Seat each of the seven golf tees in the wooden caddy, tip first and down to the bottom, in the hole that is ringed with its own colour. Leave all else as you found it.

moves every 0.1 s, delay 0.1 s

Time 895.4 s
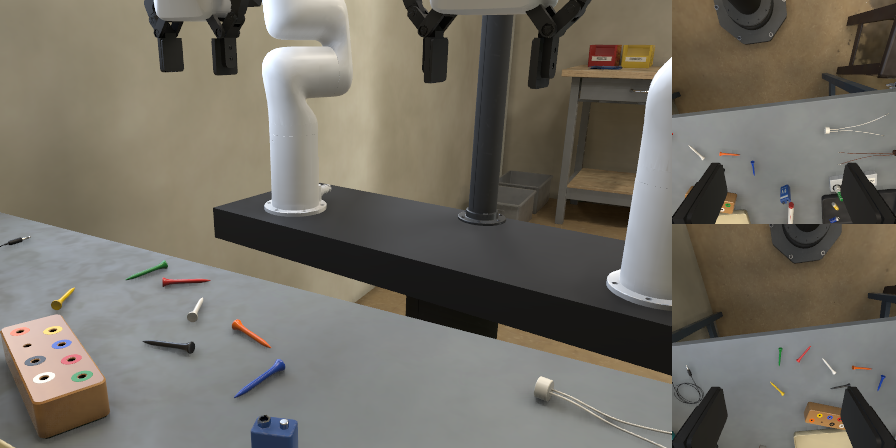C518 R464513428500600500578500438089e476445534 L537512380500600500578500438089e640454405

hold
R500501495500502501500 L505496501
R501502487501505502460 L512489503500499500500
R503509477501511503460 L526488506500497500500
R503517469501518505460 L540495511500496500500
R504524464501523507460 L541504511500497500500
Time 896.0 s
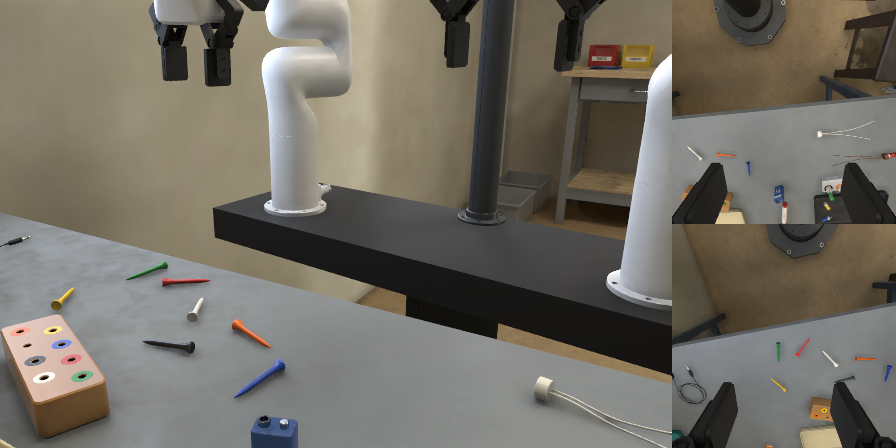C518 R464515421497600501571503430067e479445528 L544509382500600500580500440089e646456405

R505526460500524508470 L529511508500498500500
R503529460500525508500 L515511505
R504530460499524508500 L506506501
R505530460498523508500 L501501500
R505531460498523509500
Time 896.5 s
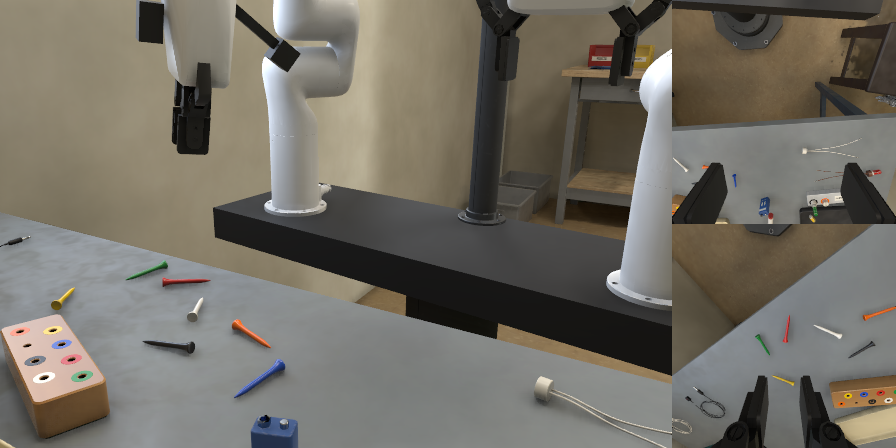C518 R466529401485599506533511406027e490450504 L555512385499600500582500442089e658464407

R505531461497522509500
R505532462497522509500e519536458
R504531462496522509500e517541460
R505531462495522509500
R506531464495521509500
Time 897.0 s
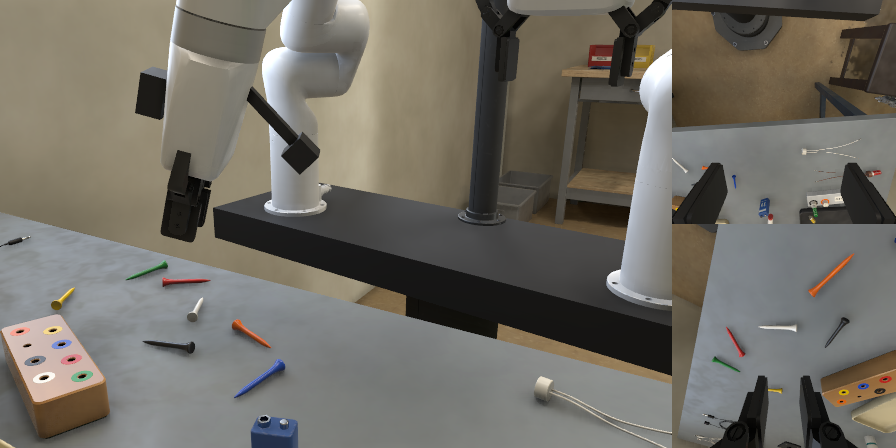C518 R468545381472596511492509401027e500468481 L555512385500600500582500442089e658464407

R504532466495519508500
R504529473496514506500
R502523481497508504500
R502513489498503502500
R501505495
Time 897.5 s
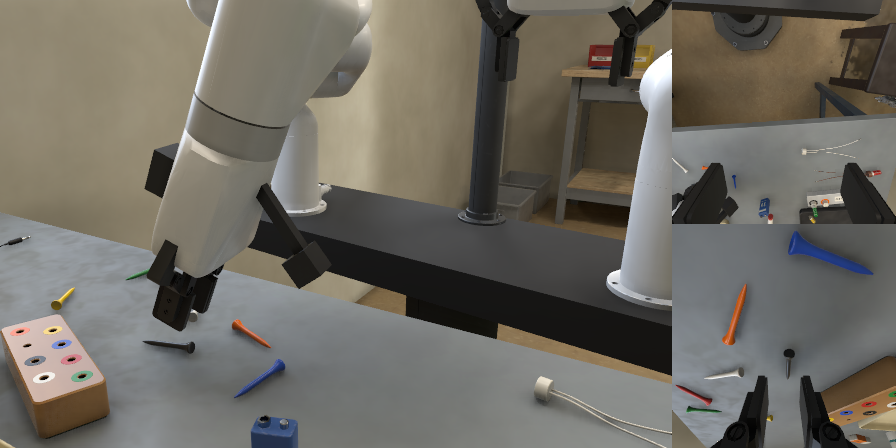C518 R470559367465593513466500406027e499492466 L555512385500600500582500442089e658464407

hold
hold
R500501500
R500506500
R499512500
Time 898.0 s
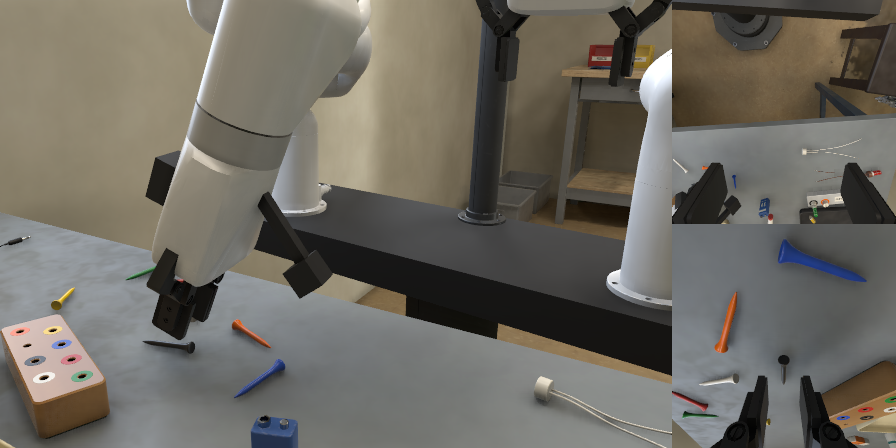C518 R470560366465593513466500406027e498494465 L555512385500600500582500442089e658464407

R499514501
R500511500500501500500
R501505499
R500505500
hold
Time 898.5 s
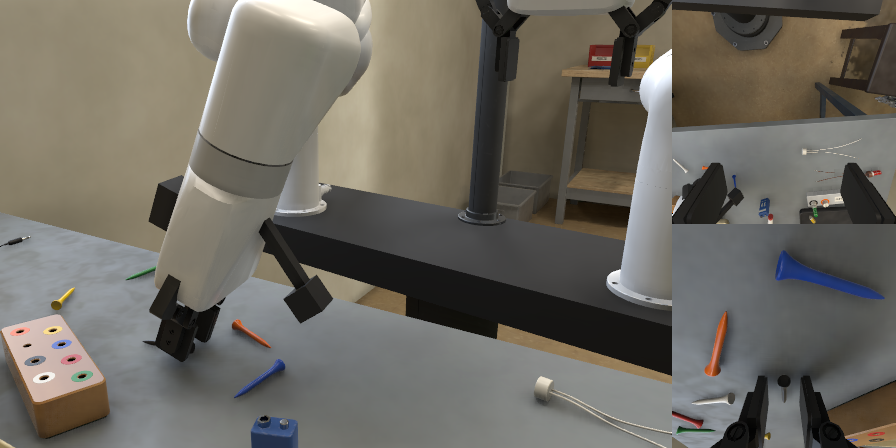C518 R470566367465593513465500406027e499496464 L555512385500600500582500442089e658464407

hold
R500500500500500500473
hold
hold
hold
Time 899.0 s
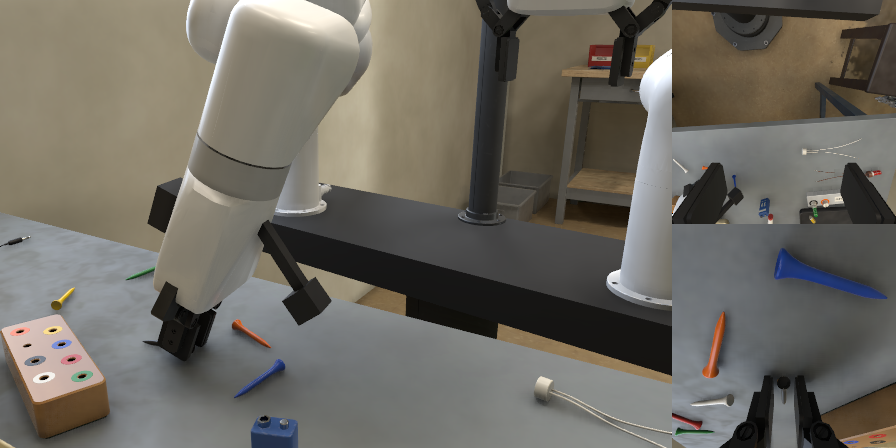C518 R470566367465593513465500406010e499496464 L555512385500600500582500442089e658464407

hold
hold
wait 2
R497493499496503501500
R494486497491508502500
R490480495483515504500
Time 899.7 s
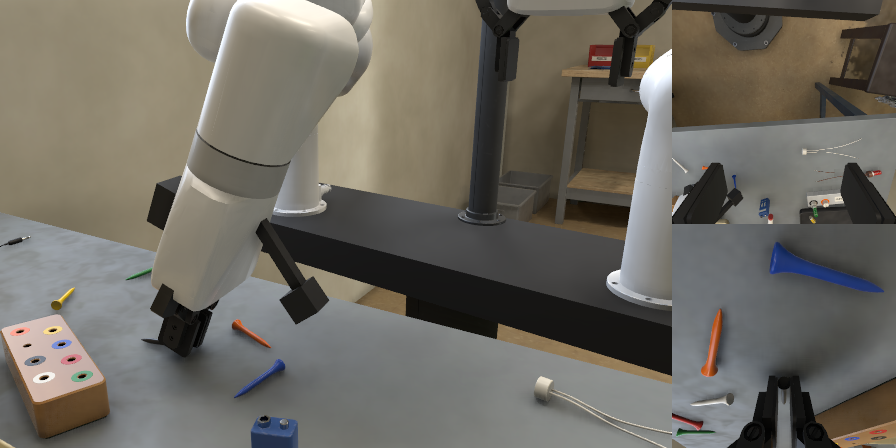C518 R469565366464593511462496408010e499495465 L555512385500600500582500442089e658464407

R489482494477521505500e522471520
R488485495472524505500
R488486494470525503500
R486487495469526502500
R487488494468525500500
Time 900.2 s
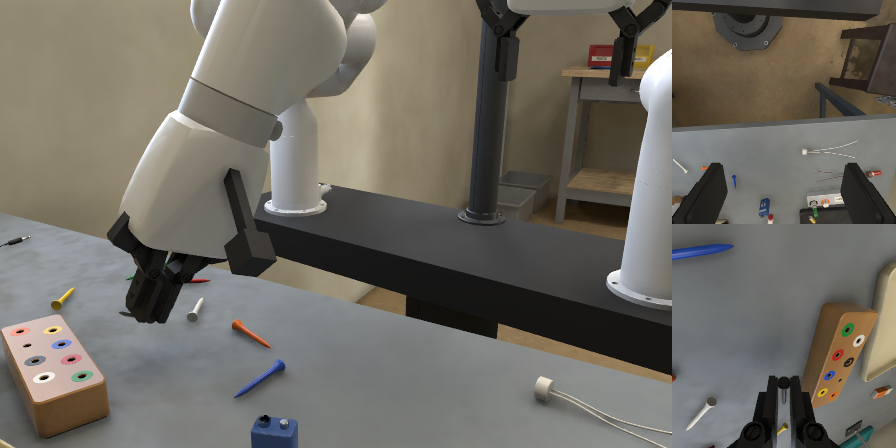C518 R463556363457589486432458440010e508481474 L555512385500600500582500442089e658464407

R488489493468524498500
R486490492468523496500e521503510
R485491491467523495500e520508506
R487491491467521494500e518511504
R487491491467520492500
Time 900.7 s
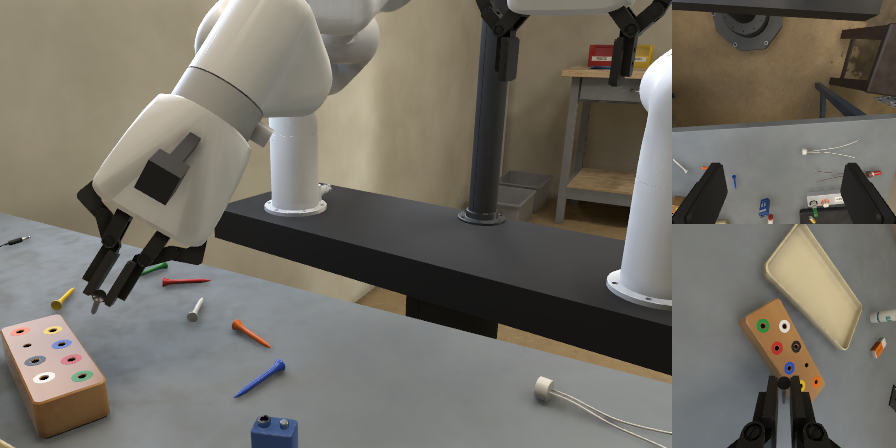C518 R456550360450576458416446503010e518480480 L555512385500600500582500442089e658464407

R487493491466519490500
R488494490467517489500
R488496490468515488500
R488497491472512489500
R489499492477509491500
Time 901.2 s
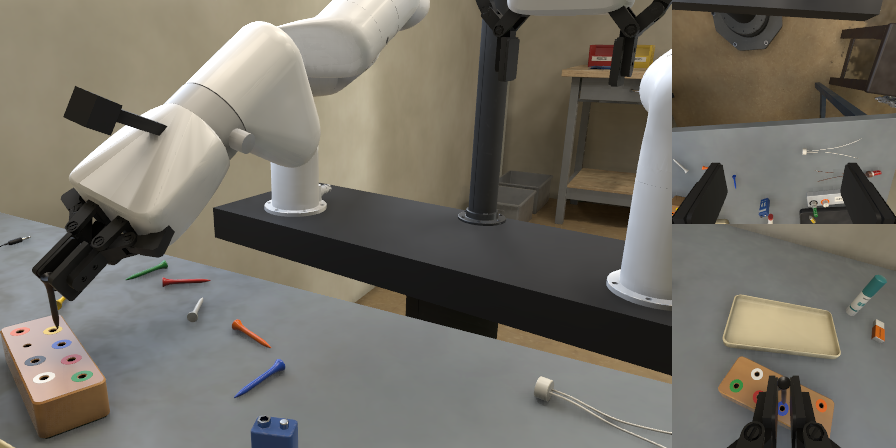C518 R449546355446553434418484555010e522487477 L555512385500600500582500442089e658464407

R493501493484506493500
R495504495490504496500
R497503497495502498500
hold
hold
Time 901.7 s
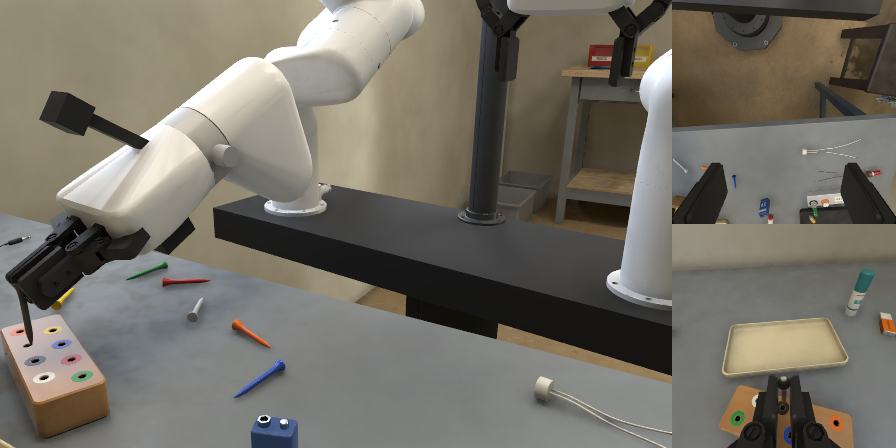C518 R447547353445545430421500562010e520490474 L555512385500600500582500442089e658464407

hold
R501505500500499501500
R501508501
R501512501
R500510500
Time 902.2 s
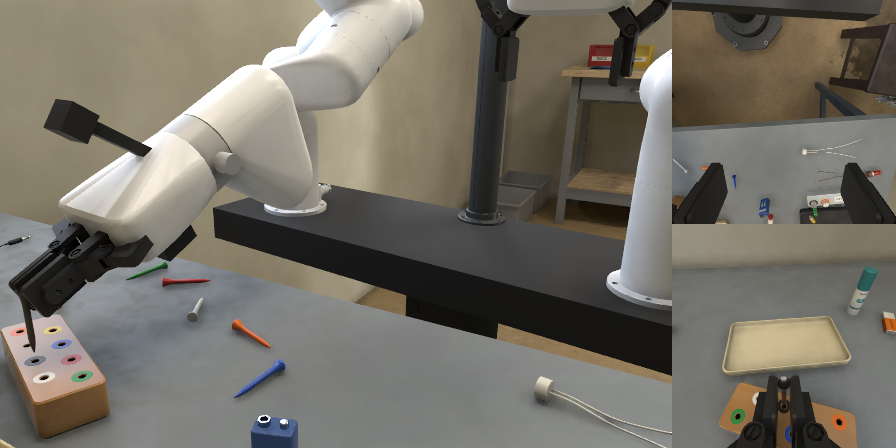C518 R447549353445545429421499561010e520491474 L555512385500600500582500442089e658464407

R500511499
R500512500
R501512500
R500510500
R500507500
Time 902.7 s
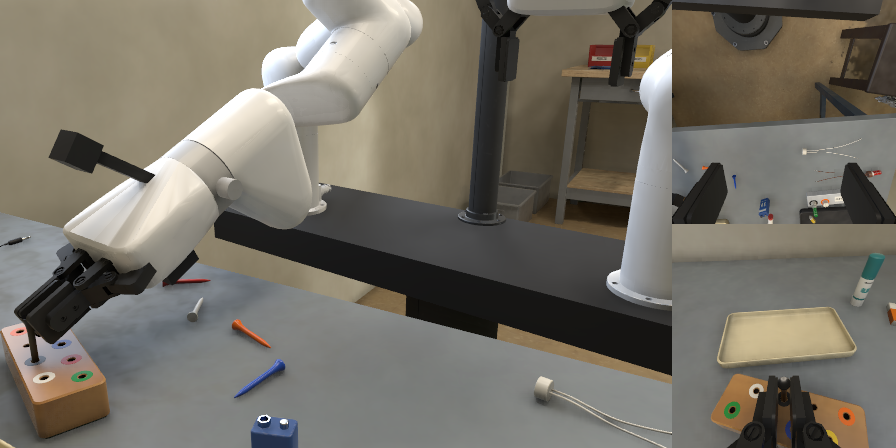C518 R447555353445545429421499561010e519494472 L555512385500600500582500442089e658464407

R499506500500500500510
R500503500500500500507
hold
hold
hold
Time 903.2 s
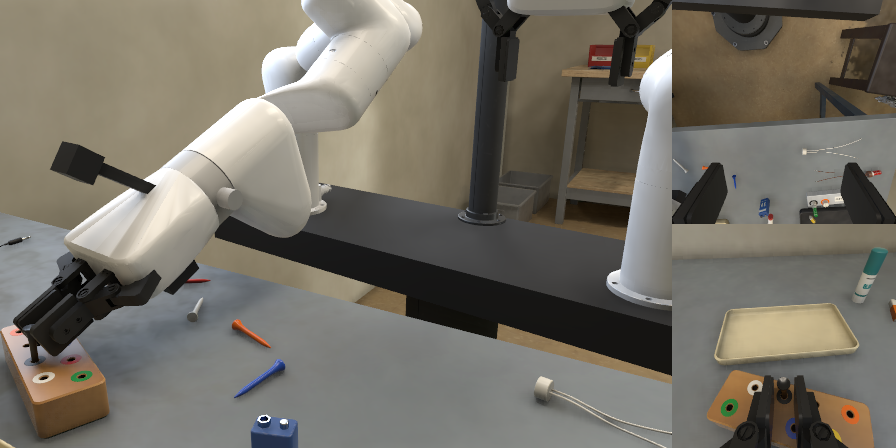C518 R447557353445544429421499561017e519495472 L555512385500600500582500442089e658464407

hold
R504494506
R508487511502500500506
R514484517511498498500
R516490522522496497509
R516493524529494495500
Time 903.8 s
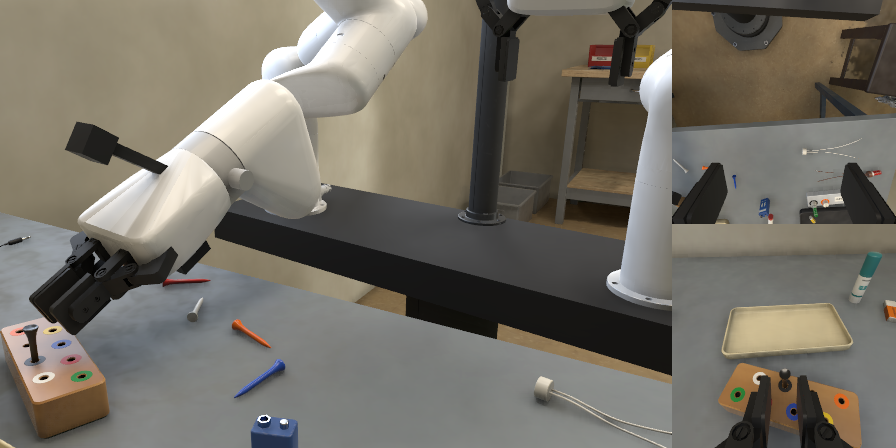C518 R451553356446549431420496560023e522489476 L555512385500600500582500442089e658464407

R517500523533492493500
R513501523534492492500
R514502523534490491500e481480503
R515504522534489489500e477488495
R515505521533488487500e472496487
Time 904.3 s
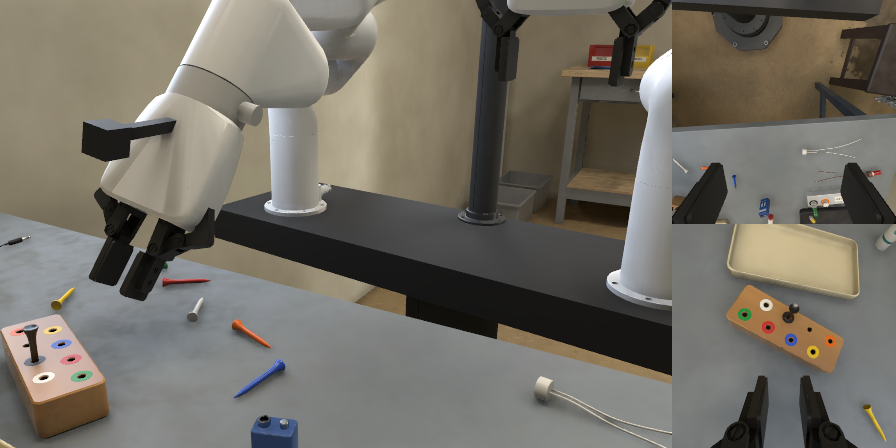C518 R458552368462585463411478540027e518474484 L555512385500600500582500442089e658464407

R513505519532487486500
R513506518531487485500
R512509517529487484500
R512511516526488484500
R509513512519492487500
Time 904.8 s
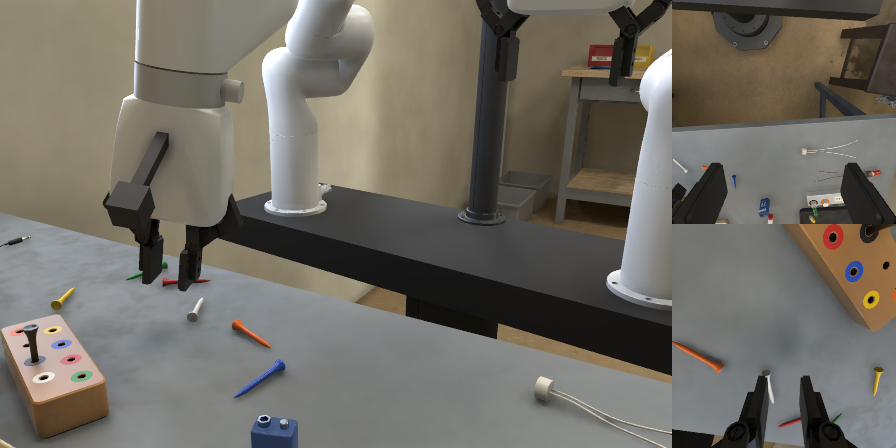C518 R466555379488599509401487507027e503477475 L555512385500600500582500442089e658464407

R507512508512495491500
R504509504506498495500
hold
hold
hold
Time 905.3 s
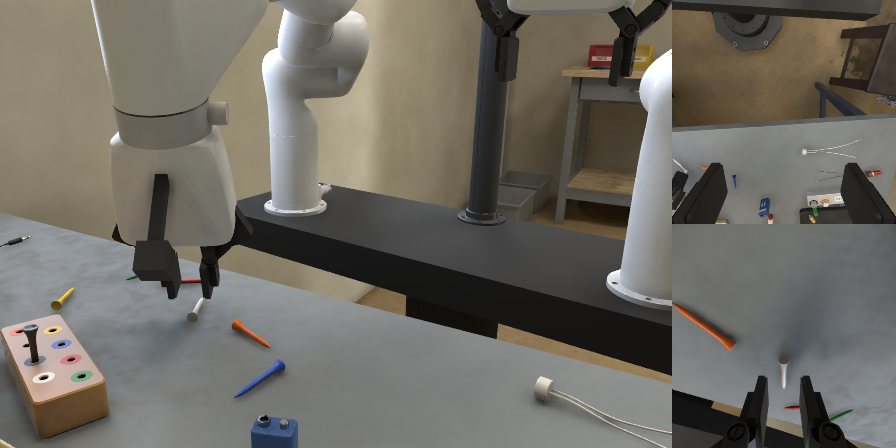C518 R468560383499596527400500497027e494486468 L555512385500600500582500442089e658464407

hold
hold
R499507500
R499514500
R499517500
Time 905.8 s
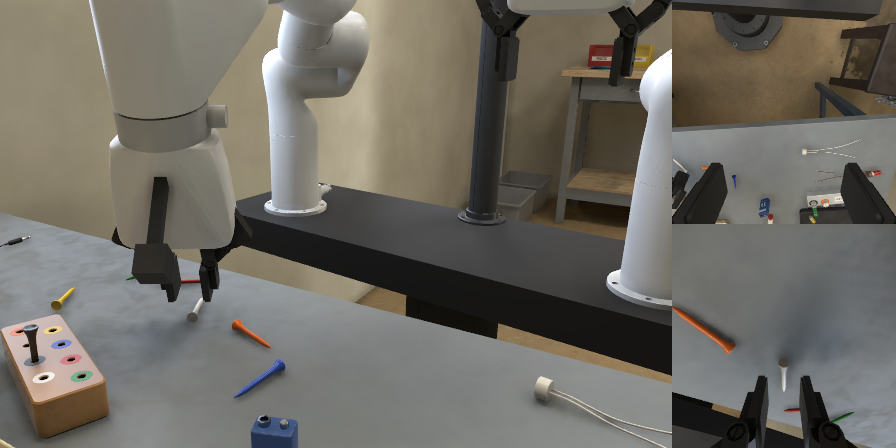C518 R468561382499596527400500497027e494486467 L555512385500600500582500442089e658464407

R500512499
R500506500
R500505501
hold
hold
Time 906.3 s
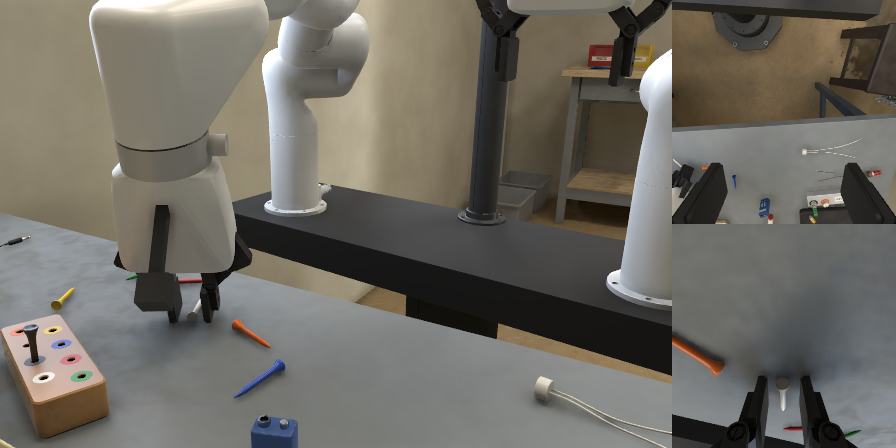C518 R468566383499596527400500498027e495487467 L555512385500600500582500442089e658464407

R500500500500500500490
R500500500500500500490
R500500500500500500490
R500500500500500500483
hold
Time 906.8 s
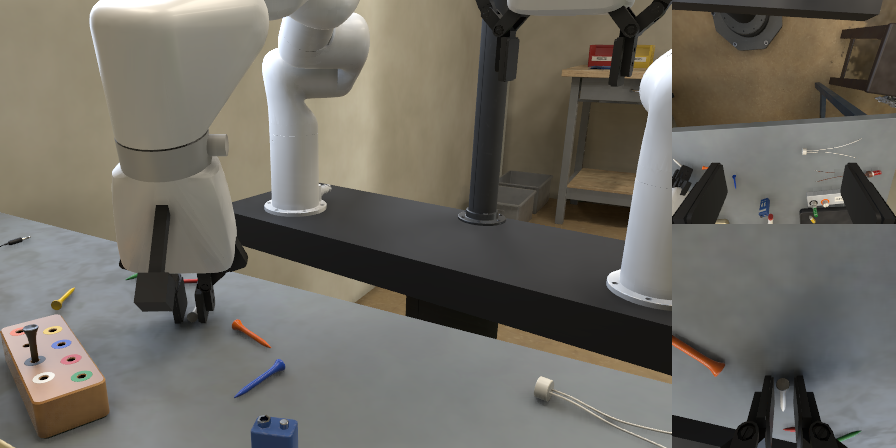C518 R468566383499596527400500498013e495487467 L555512385500600500582500442089e658464407

hold
hold
hold
R499493495498502503500
R497486490496506508500
R495480484491511515500
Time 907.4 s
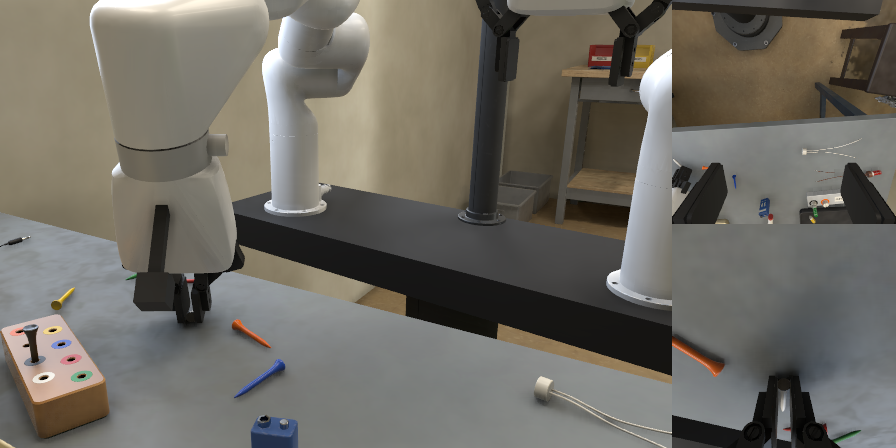C518 R468566382498596527400499499009e495487467 L555512385500600500582500442089e658464407

R493481481486515521500e529493510
R493483479482518524500e536495512
R492484477479520525500e537500512
R490486477477520525500
R490488476476519523500
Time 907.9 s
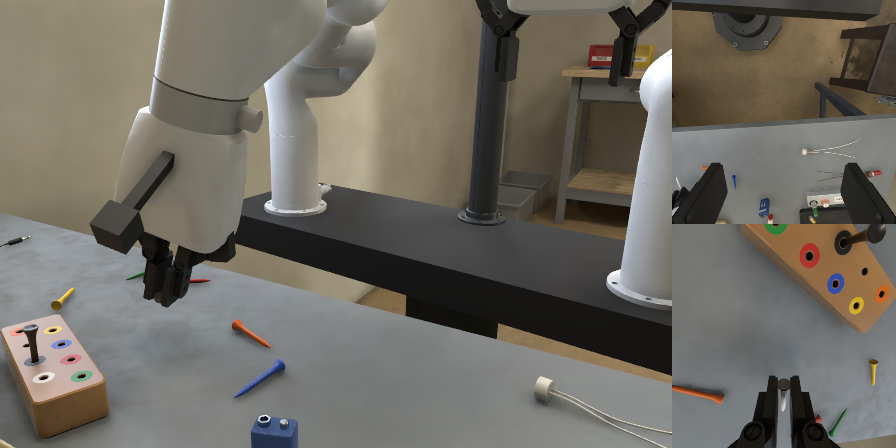C518 R464556372469595507410469530009e508485471 L555512385500600500582500442089e658464407

R491487474474517522500
R488488473472517521500
R489489474470516520500
R489490474469514519500
R489492475468512518500e519545499
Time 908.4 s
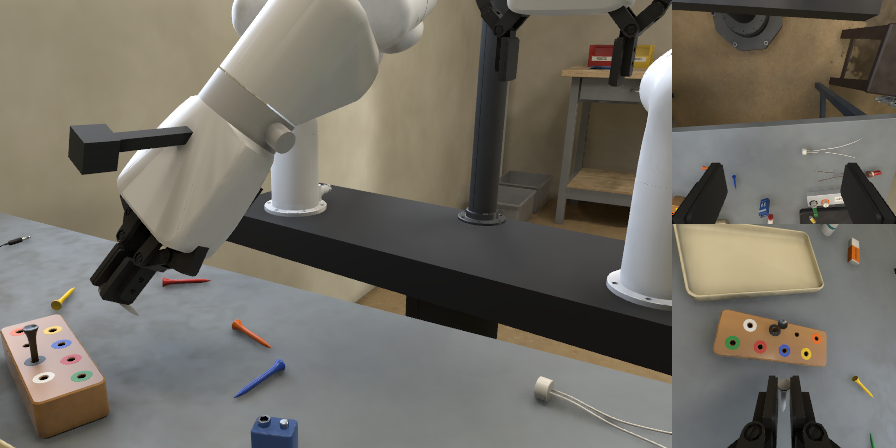C518 R459550359435574483441464572009e521495473 L555512385500600500582500442089e658464407

R489494476470510516500e512548497
R491495479473507513500
R492496481478505511500
R493500486484503507500
R494504490490502504500
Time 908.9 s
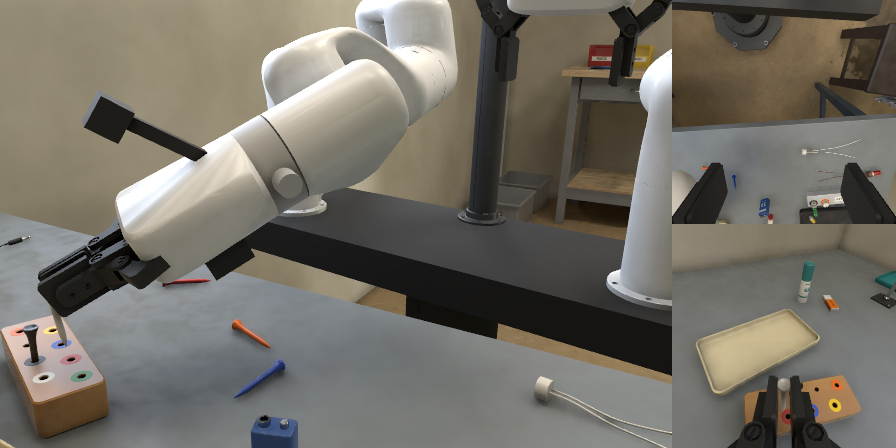C518 R454546348416542467461493592009e526515471 L555512385500600500582500442089e658464407

hold
R499501498499500501500
hold
hold
hold
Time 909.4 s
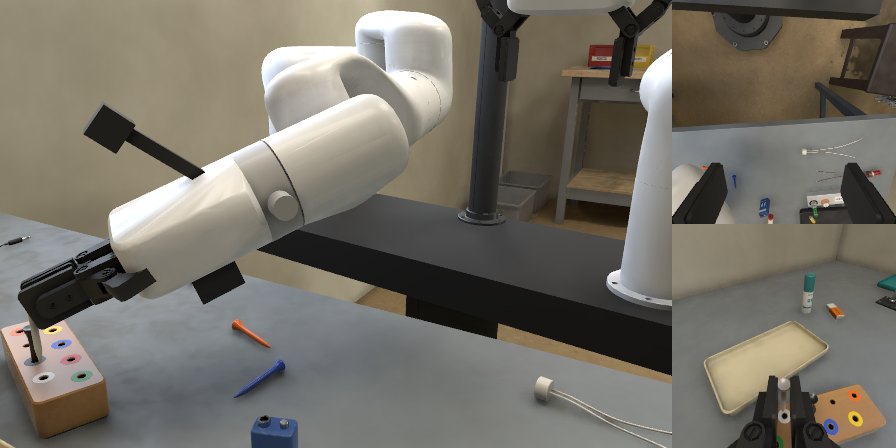C518 R452547345413536465462500593009e524520470 L555512385500600500582500442089e658464407

hold
R500504501501500501500
R500508501502500502500
R500511501502500502500
R500511500
R500511500
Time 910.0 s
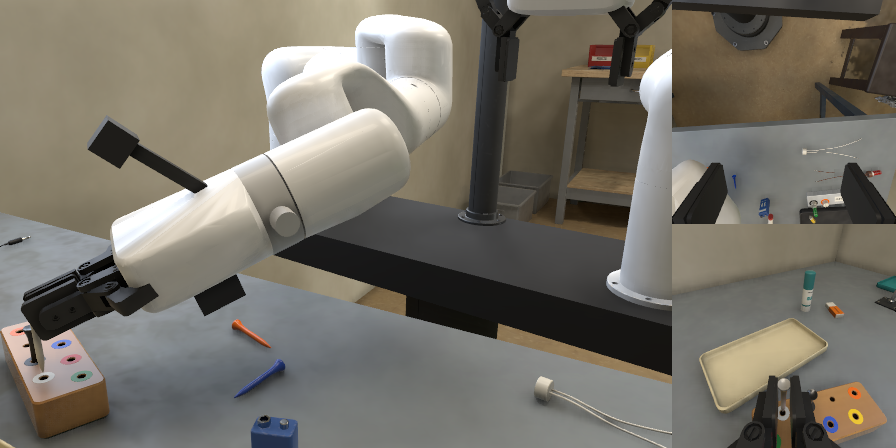C518 R452550345413535465462497593009e524522470 L555512385500600500582500442089e658464407

R500512500
R501511500
R500510500
R500508500
R500506500500500500510
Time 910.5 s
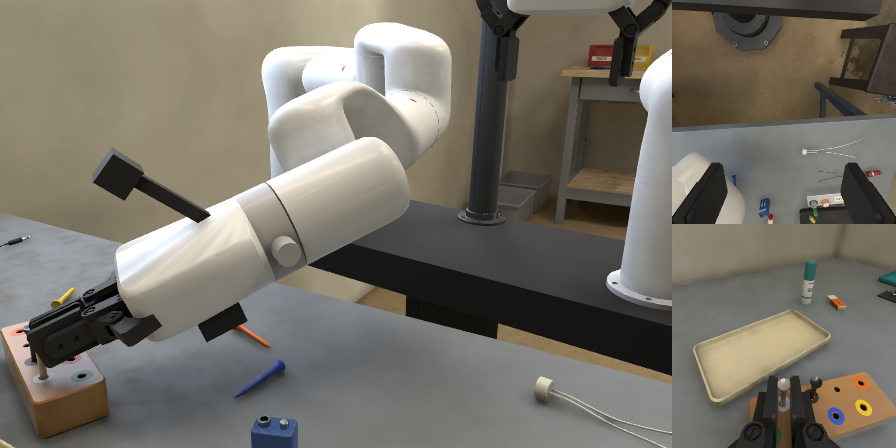C518 R452555345413534466462497593009e523524470 L555512385500600500582500442089e658464407

R499503500500500500507
hold
hold
hold
hold
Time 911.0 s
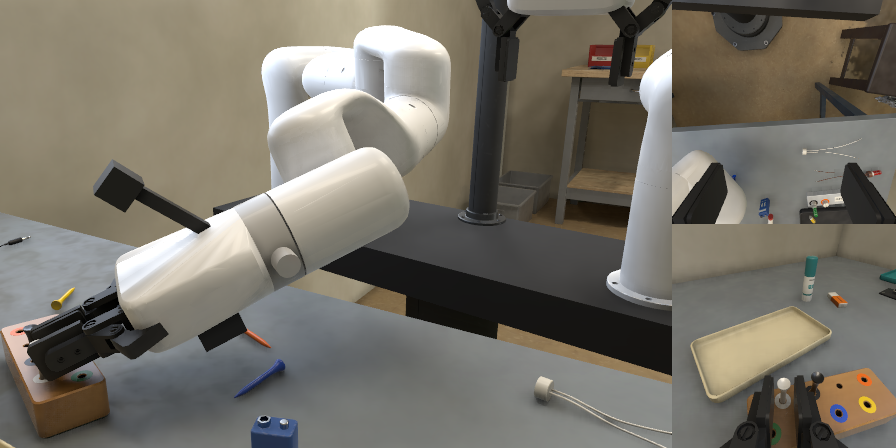C518 R452557345413534466462497593017e523525470 L555512385500600500582500442089e658464407

hold
R507493504499500500500
R513486510497501498500
R515485519489504490500
R508491528480510482510
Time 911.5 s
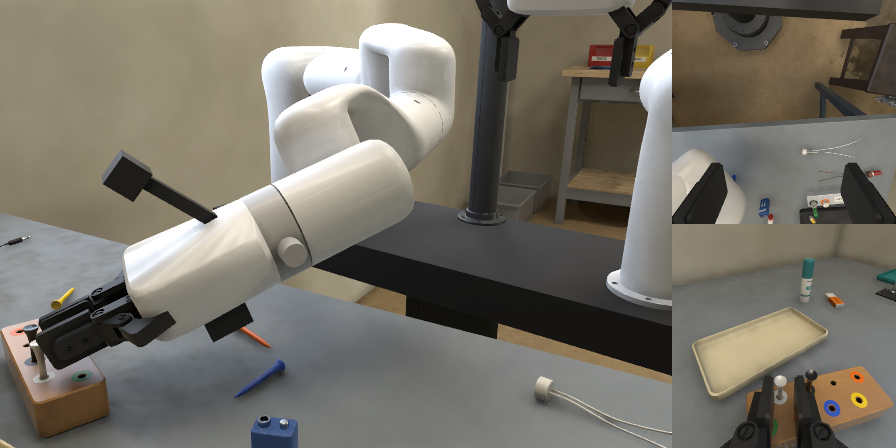C518 R455554347413535465463499593017e526524472 L555512385500600500582500442089e658464407

R500498533475514478500
R503499531473515476500e522486520
R502499529473517476500
R499500529474519475500
R498500528475520475500
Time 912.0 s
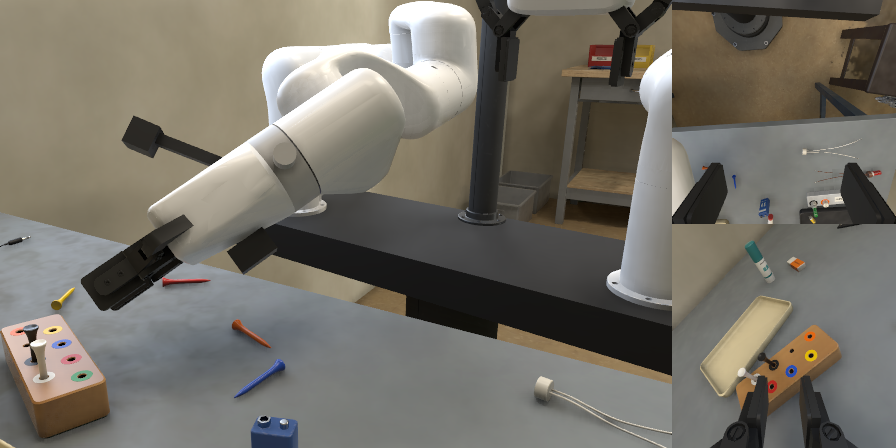C518 R457552362421551466493548587027e539516482 L555512385500600500582500442089e658464407

R498500529476521476500
R498501530477522476500
R497502531478523476500
R496501532480524476500
R497502532481525476500
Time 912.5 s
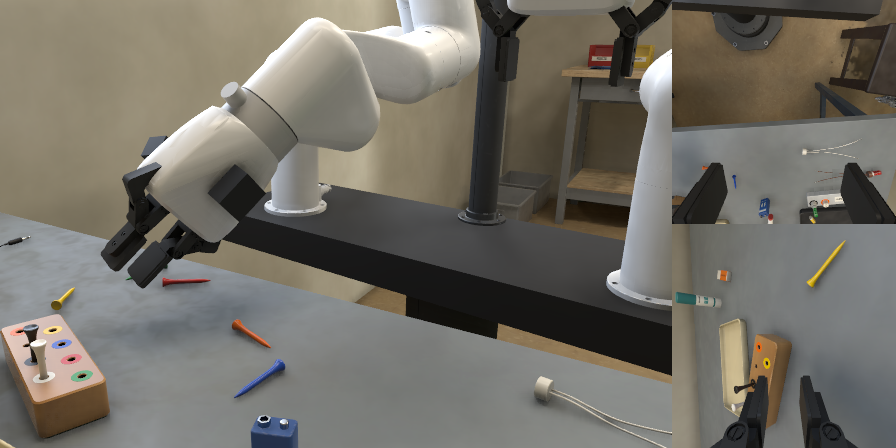C518 R456552378435568467548571551027e544505490 L555512385500600500582500442089e658464407

R496502532482526477500e504483513
R495505532483527477500e502485512
R495504531484528477500e500483510
R494503531485529476500e498481509
R495505530487530477500
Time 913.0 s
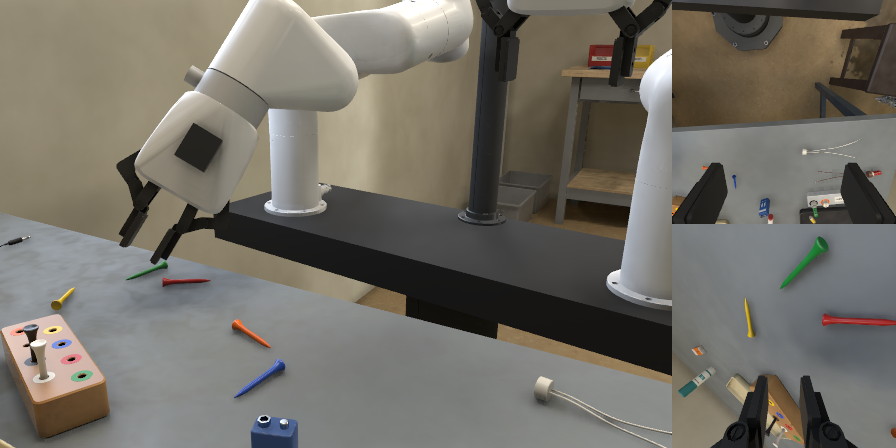C518 R454554394451581469586550496027e545495497 L555512385500600500582500442089e658464407

R494505531489530477500
R495508532490530478500
R494509531492528480500
R497511526495521485500
R497508518497514490500
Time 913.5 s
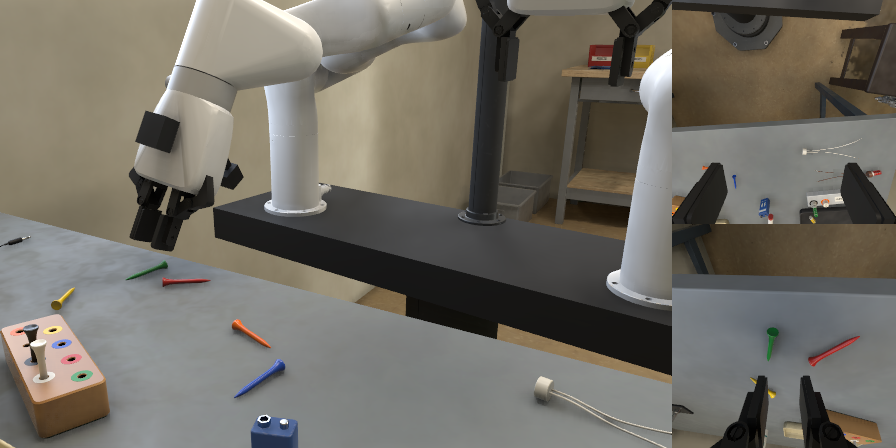C518 R452558411470591472581509442027e544486501 L555512385500600500582500442089e658464407

R499507511499507495500
hold
hold
hold
R500507500500500500500
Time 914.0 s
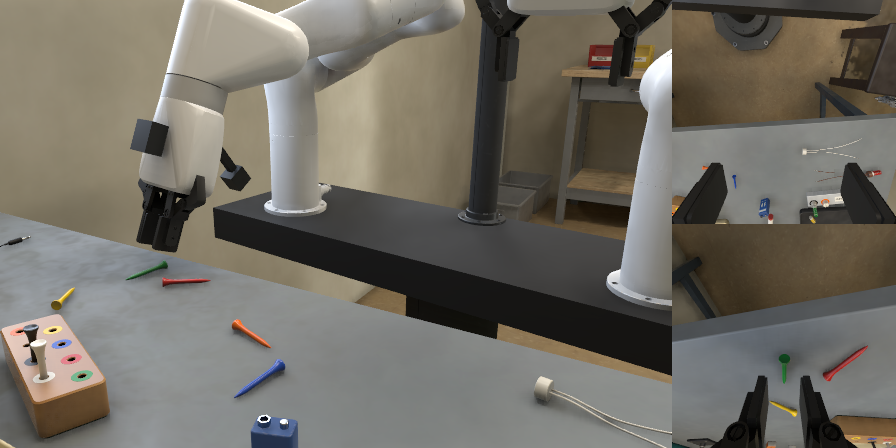C518 R451560416475593473573500432027e543484502 L555512385500600500582500442089e658464407

R499514501
R499515501e502507495
R500511500
R501508500
R500504500
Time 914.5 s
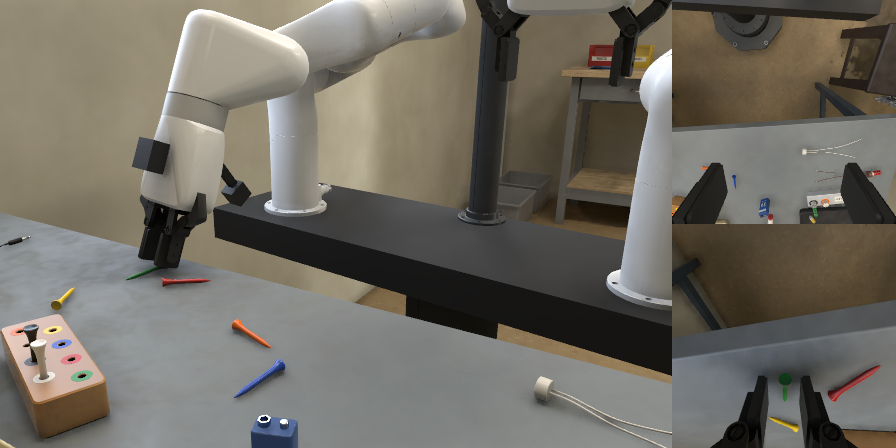C518 R451566416475593473573500432027e543487501 L555512385500600500582500442089e658464407

hold
R500501500
R500501500500500500473
hold
hold
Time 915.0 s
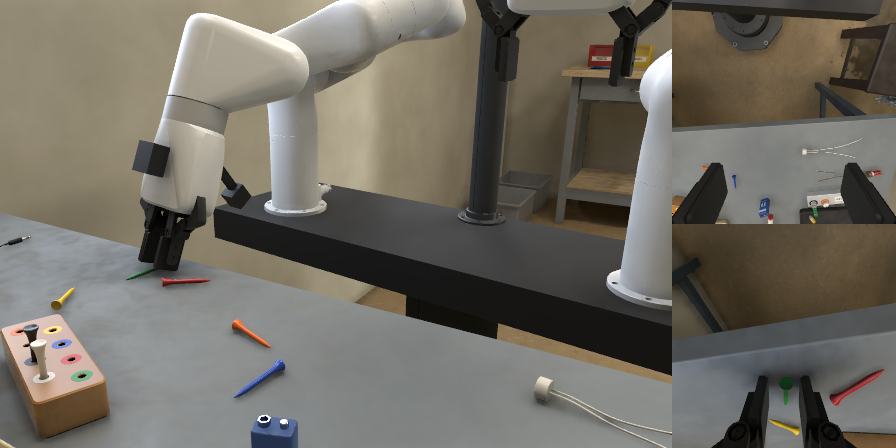C518 R451566416474593473573500432013e543487500 L555512385500600500582500442089e658464407

hold
hold
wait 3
R501495493501496503500
R502488484502490506500
R504483474505481512500
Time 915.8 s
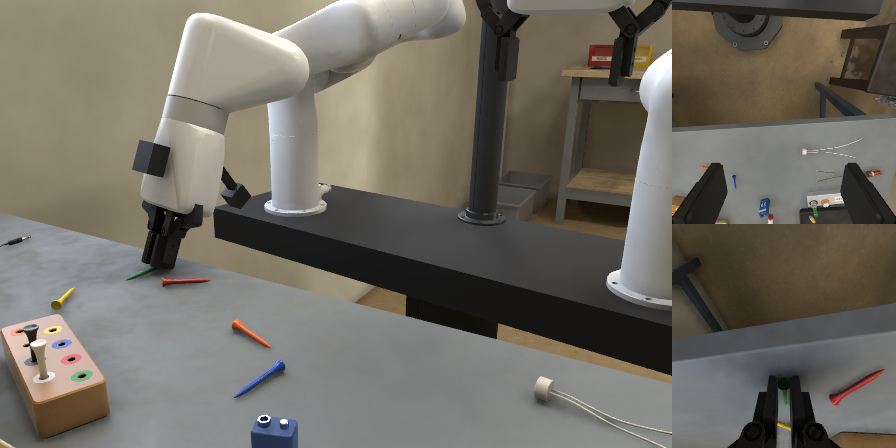C518 R451566415474593473575501433009e543487500 L555512385500600500582500442089e658464407

R504483470508474517500
R507486466510470520500
R506488467511469521500
R506490468513469522500e503517492
R506489468514469522500e502518492
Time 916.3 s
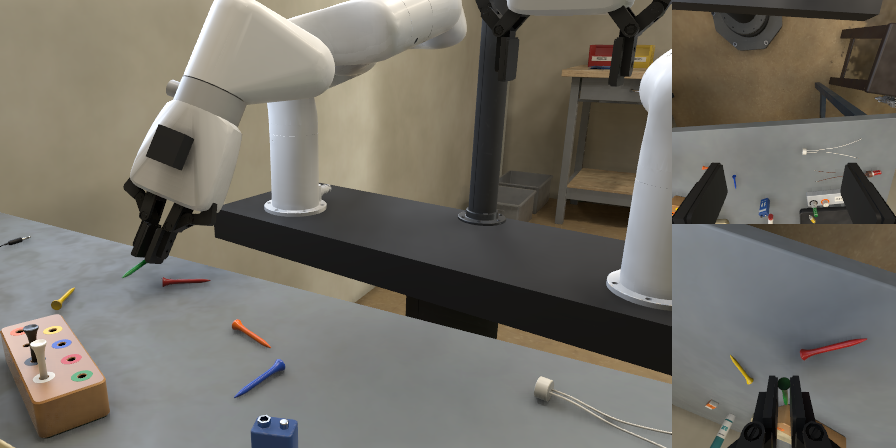C518 R453558400461587471591533475009e544491497 L555512385500600500582500442089e658464407

R507491468515470522500
R505490468515471522500
R506492467517473521500
R506491466518473522500
R505493467519474522500
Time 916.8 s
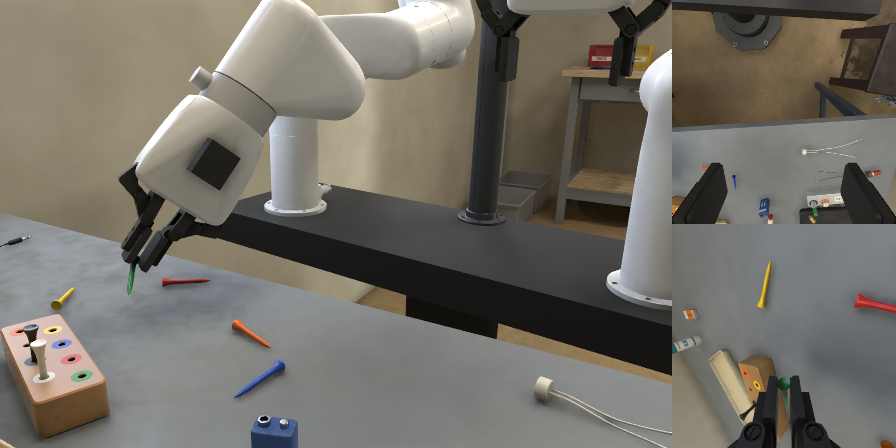C518 R456553383444577469569564534009e543499492 L555512385500600500582500442089e658464407

R504493468520474522500
R504493468522475523500
R503493469522476523500
R503495471523478523500e490517485
R501495472524479523500e488517484
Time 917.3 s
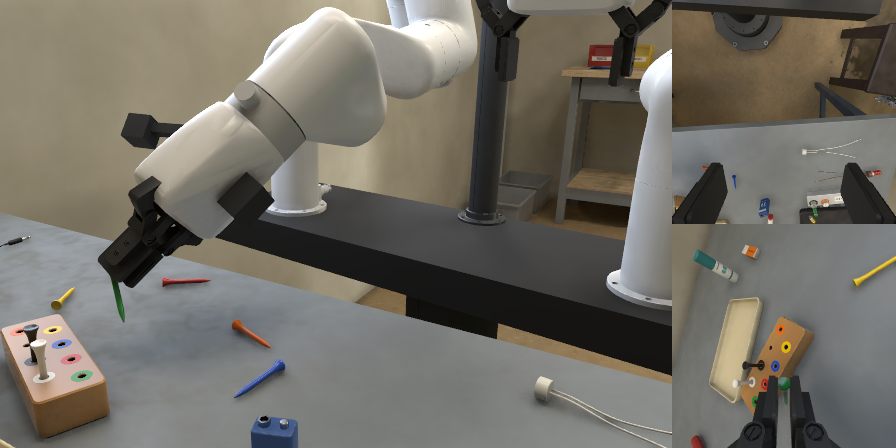C518 R458549366430564467516558580009e539506484 L555512385500600500582500442089e658464407

R503495472525480522500e486514484
R502494472524482521500
R501496474521485518500
R501498477517488515500
R501501482512492510500
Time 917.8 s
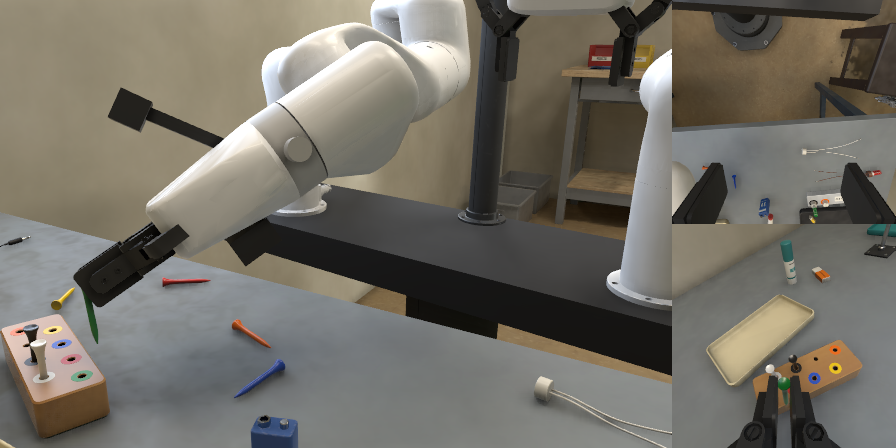C518 R459547352420550467471516594009e531513475 L555512385500600500582500442089e658464407

R501503487508495506500
R500502494504498503500
hold
hold
R500500500
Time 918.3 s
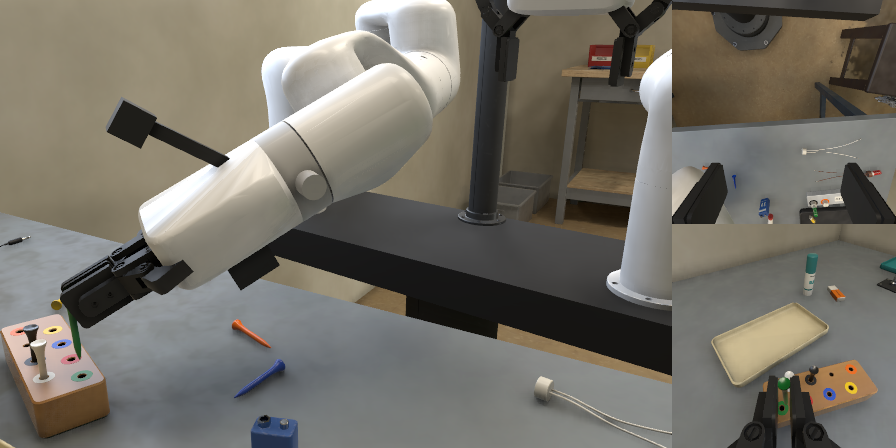C518 R459547346417545467462500593009e525516471 L555512385500600500582500442089e658464407

R499501500499500500500
R500503499497500499500
R501507499496499499500
R502509499497499499500
R501512500
